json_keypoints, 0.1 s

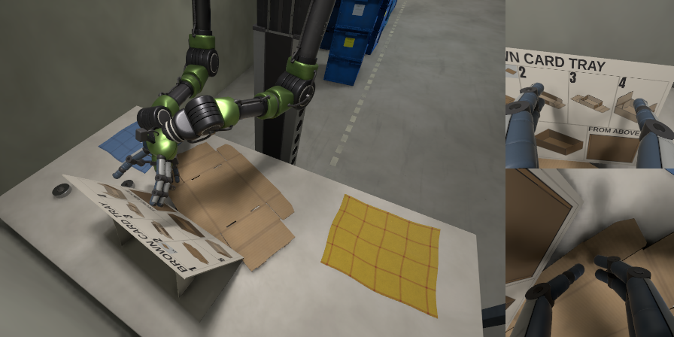R 567 -47 49, -1 -1 -100, -77 -64 1, 14, tips 0 -16 146, 12 14 147, -12 14 147. L 698 46 248, 87 0 -50, 1 -100 0, 126, tips 0 74 146, 12 -73 147, -12 -74 147. Base. Camera 818 469 693, -54 -37 -76, -55 83 -2
{"right": {"points": [568.1, -45.9, 169.2, 579.9, -36.0, 49.0, 554.0, -57.6, 49.4], "thumb": [0.0, -16.4, 145.5], "index": [11.5, 14.5, 146.8], "middle": [-11.5, 14.5, 146.6]}, "left": {"points": [594.0, 45.7, 307.8, 698.3, -27.0, 247.9, 697.5, 119.1, 247.5], "thumb": [0.0, 74.3, 145.9], "index": [11.5, -73.4, 146.9], "middle": [-11.5, -74.1, 146.5]}, "base": [0.0, 0.0, 0.000]}

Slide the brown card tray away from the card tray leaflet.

{"right": {"points": [560.7, -47.3, 179.9, 577.1, -33.3, 59.6, 541.5, -63.2, 60.2], "thumb": [0.0, -24.3, 145.4], "index": [11.5, 22.9, 146.7], "middle": [-11.5, 22.9, 146.5]}, "left": {"points": [593.9, 45.7, 307.7, 698.2, -26.9, 247.8, 697.4, 119.0, 247.4], "thumb": [0.0, 74.1, 146.1], "index": [11.5, -73.2, 146.9]}}
